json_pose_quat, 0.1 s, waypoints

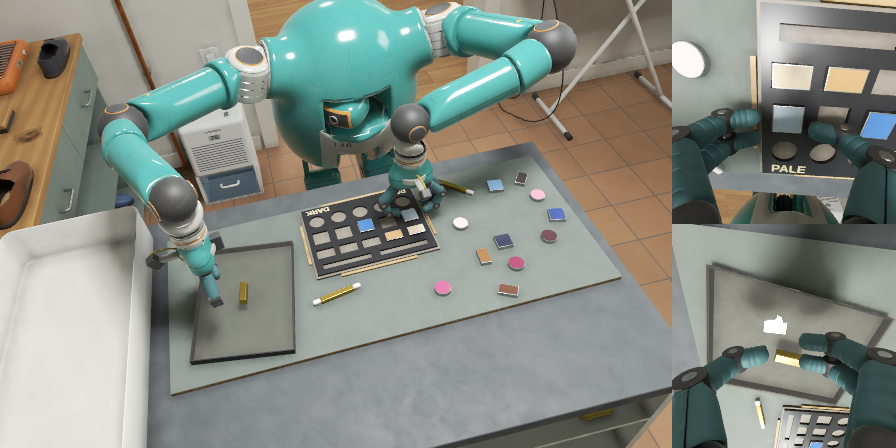R 555 -383 86, 0 0 -100, -99 -16 0, 27, tips 0 -23 129, 12 21 130, -12 22 130. L 434 38 33, 0 1 -100, 2 -100 -1, 44, tips 0 32 130, 12 -30 130, -12 -29 130. Base. Camera 1187 -213 877, -67 8 -74, 22 97 -10
{"right": {"position": [0.555, -0.383, 0.086], "rotation": [0.001, -0.761, 0.649, -0.001], "gripper": 0.027, "thumb": [0.000, -0.023, 0.129], "index": [0.012, 0.021, 0.130], "middle": [-0.012, 0.022, 0.130]}, "left": {"position": [0.434, 0.038, 0.033], "rotation": [0.006, -1.000, -0.012, 0.001], "gripper": 0.044, "thumb": [0.000, 0.032, 0.130], "index": [0.012, -0.030, 0.130], "middle": [-0.012, -0.029, 0.130]}, "base": [0.000, 0.000, 0.000]}

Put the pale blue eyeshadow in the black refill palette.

{"right": {"position": [0.554, -0.382, 0.086], "rotation": [0.001, -0.761, 0.649, -0.002], "thumb": [0.000, -0.022, 0.129]}, "left": {"position": [0.428, 0.085, 0.047], "rotation": [0.006, -0.988, -0.151, 0.001], "gripper": 0.043, "thumb": [0.000, 0.031, 0.130], "middle": [-0.012, -0.030, 0.130]}}
